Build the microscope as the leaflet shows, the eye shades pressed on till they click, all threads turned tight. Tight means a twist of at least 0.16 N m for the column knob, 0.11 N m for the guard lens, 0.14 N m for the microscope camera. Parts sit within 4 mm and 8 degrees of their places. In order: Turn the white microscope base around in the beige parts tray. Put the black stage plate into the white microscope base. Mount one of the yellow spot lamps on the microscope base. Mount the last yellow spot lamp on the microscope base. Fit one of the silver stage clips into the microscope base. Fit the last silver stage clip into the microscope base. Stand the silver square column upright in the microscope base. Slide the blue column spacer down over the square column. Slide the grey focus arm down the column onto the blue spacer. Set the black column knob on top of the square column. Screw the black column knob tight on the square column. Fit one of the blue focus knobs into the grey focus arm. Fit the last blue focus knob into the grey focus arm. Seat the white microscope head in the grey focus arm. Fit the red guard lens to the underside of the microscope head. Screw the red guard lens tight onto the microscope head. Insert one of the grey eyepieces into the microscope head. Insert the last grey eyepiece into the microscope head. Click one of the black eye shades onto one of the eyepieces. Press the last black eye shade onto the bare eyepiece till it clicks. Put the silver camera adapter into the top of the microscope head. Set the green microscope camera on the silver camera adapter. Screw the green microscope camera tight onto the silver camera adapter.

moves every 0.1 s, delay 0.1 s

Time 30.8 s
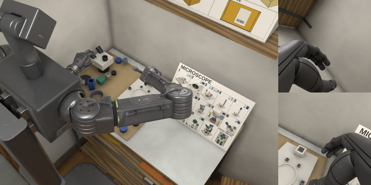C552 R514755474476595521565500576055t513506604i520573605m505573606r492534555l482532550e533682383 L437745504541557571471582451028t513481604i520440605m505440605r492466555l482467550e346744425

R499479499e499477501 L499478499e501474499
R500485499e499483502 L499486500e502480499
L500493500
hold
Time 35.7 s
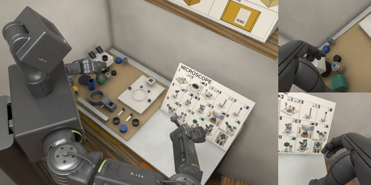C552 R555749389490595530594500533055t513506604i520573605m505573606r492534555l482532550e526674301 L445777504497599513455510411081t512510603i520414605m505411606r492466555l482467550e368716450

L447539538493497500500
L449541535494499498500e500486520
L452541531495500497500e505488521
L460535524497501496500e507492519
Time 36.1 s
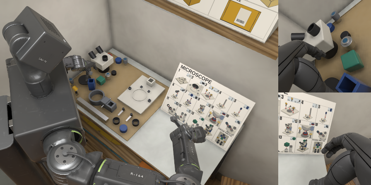C552 R555748389490595530594500533055t513506604i520573605m505573606r492534555l482532550e526674301 L428791518496600503458501409081t512510603i520414605m505411606r492466555l482467550e366711455

L469527517499501496500e508495515
L481516509e506498509
Le503500504
L497501500500500500500
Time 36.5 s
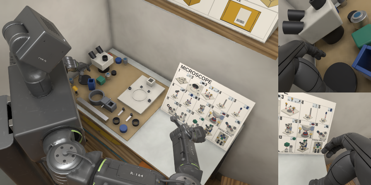C552 R555748389490595529594500533055t513506604i520573605m505573606r492534555l482532550e526674301 L416802525500600500457500410081t512510603i520414605m505411606r492466555l482467550e369709461

L500499499
hold
hold
hold
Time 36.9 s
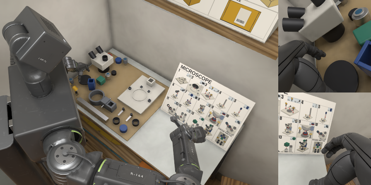C552 R555749389490595530594500533055t513506604i520573605m505573606r492534555l482532550e526674301 L416802525500600500457500410081t512510603i520414605m505411606r492466555l482467550e369709462

hold
hold
L500499498
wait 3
L499510498
L499521497
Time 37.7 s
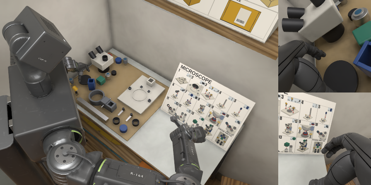C552 R555749389490595530594500533055t513506604i520573605m505573606r492534555l482532550e526674301 L416802525500600500457500410081t512510603i520414605m505411606r492466555l482467550e369709461

L499525498
L499521498500500501500
L500512499
hold
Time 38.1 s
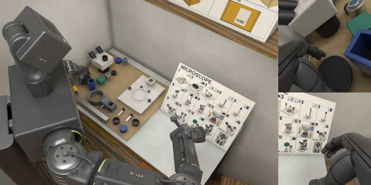C552 R555749389490595530594500533055t513506604i520573605m505573606r492534555l482532550e526674301 L416809525500600500457500410081t512510603i520414605m505411606r492466555l482467550e373713461

hold
Lt500493501i500501500m500503500
Lt500491501i500503500m500505500
Lt500492501i500503500
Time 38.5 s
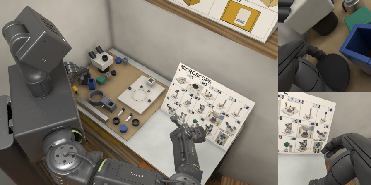C552 R555748389490595530594500533055t513506604i520573605m505573606r492534555l482532550e526674301 L416811525499600500457499410081t513509604i520415606m505411606r492466555l482467550e375714461

Lt500499501i500497499m500504500
Lm500504500
Lm500504500
Lt500499500m500504500
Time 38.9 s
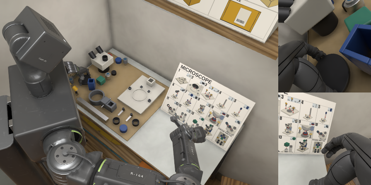C552 R555749389490595530594500533055t513506604i520573605m505573606r492534555l482532550e526674301 L416811525499600500457500410078t512507604i519416606m505417606r492466555l482467550e375714461

Lt500495501i500499500m500501500
Lt500486503i500503501m500505500r500500498l500500498
Lt501477503i500508502m500510500
Lt501475502i500510502m500512499r500500497
Ll500500498
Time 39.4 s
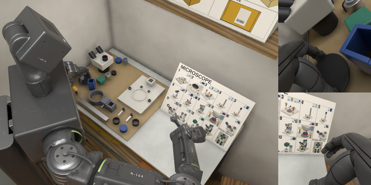C552 R555748389490595530594500533055t513506604i520573605m505573606r492534555l482532550e526674301 L416811525499600500457499410075t512504605i520416606m505418605r492466554l482467549e374714461

L499499499m500513500r500500498
L499494499t501478502r500500498l501500498
L499488499i499509502r500500498l501499498
L500481499
L500477499r500500498l500500498
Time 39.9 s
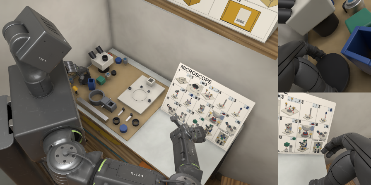C552 R555749389490595529594500533055t513506604i520573605m505573606r492534555l482532550e526674301 L416809525499600500457499410074t513504605i520417606m505418605r492466551l483467546e373713461

L499482499
L499490499
Lr500499498l500499499
hold
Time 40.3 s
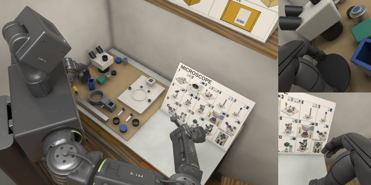C552 R555748389490595530594500533055t513506604i520573605m505573606r492534555l482532550e526674301 L416803525499600500457500410074t512504605i520417606m505418606r492467549l482467544e370710461

hold
L504482502506502498500
L511466504512504497500r499499499l500499499
L526455496515507497500
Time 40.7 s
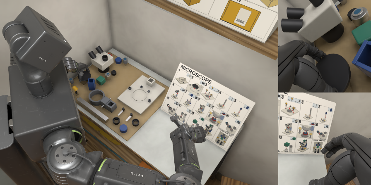C552 R555749389490595529594500533055t513506604i520573605m505573606r492534555l482532550e526674301 L417801525501600503456503410074t512504605i520417606m505418606r492466548l482465544e369710460

L541456484514509498500
L554465473511510499500
L561475467507510500500
L565486464503509500500
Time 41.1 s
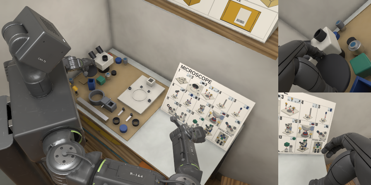C552 R555748389490595530594500533055t513506604i520573605m505573606r492534555l482532550e526674301 L431787521503598518448517416074t512504605i520417606m505418606r491465547l482464543e365713451

L566494464500508501500
L567501464498507501500
L567506466497507501500
L567512468495506500500
